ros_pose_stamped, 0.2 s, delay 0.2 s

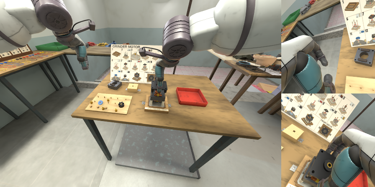R 694 -59 155, 0 0 -100, 100 -5 0, 78, tips 21 9 153, 34 107 155, 9 107 154. L 724 331 220, 0 0 -100, -88 -48 0, 13, tips 24 -34 133, 26 -82 136, 9 -54 92. Base. Head 4 38. Camera 265 6 418, 79 6 -61, 7 -100 0
right_pose: {position: {x: 0.6940, y: -0.0595, z: 0.1546}, orientation: {x: 0.726, y: 0.688, z: -0.001, w: 0.001}}
right_gripper: {position: 0.0778}
right_thumb: {thumb_x: 0.0214, thumb_y: 0.0090, thumb_z: 0.1533}
right_index: {index_x: 0.0338, index_y: 0.1073, index_z: 0.1547}
right_middle: {middle_x: 0.0094, middle_y: 0.1071, middle_z: 0.1542}
left_pose: {position: {x: 0.7239, y: 0.3305, z: 0.2196}, orientation: {x: 0.861, y: -0.508, z: -0.001, w: 0.002}}
left_gripper: {position: 0.0134}
left_thumb: {thumb_x: 0.0240, thumb_y: -0.0341, thumb_z: 0.1334}
left_index: {index_x: 0.0259, index_y: -0.0819, index_z: 0.1356}
left_middle: {middle_x: 0.0085, middle_y: -0.0541, middle_z: 0.0923}
base: {forward: 0.0000, left: 0.0000, turn_left: 0.000}
head: {pan: 0.075, tilt: 0.661}

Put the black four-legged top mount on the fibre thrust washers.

right_pose: {position: {x: 0.6941, y: -0.0596, z: 0.1351}, orientation: {x: 0.726, y: 0.688, z: -0.001, w: 0.002}}
right_gripper: {position: 0.0628}
right_thumb: {thumb_x: 0.0222, thumb_y: 0.0184, thumb_z: 0.1532}
right_index: {index_x: 0.0335, index_y: 0.1029, index_z: 0.1548}
right_middle: {middle_x: 0.0092, middle_y: 0.1014, middle_z: 0.1536}
left_pose: {position: {x: 0.7238, y: 0.3305, z: 0.2197}, orientation: {x: 0.861, y: -0.508, z: -0.001, w: 0.002}}
left_thumb: {thumb_x: 0.0240, thumb_y: -0.0344, thumb_z: 0.1334}
left_middle: {middle_x: 0.0085, middle_y: -0.0541, middle_z: 0.0925}
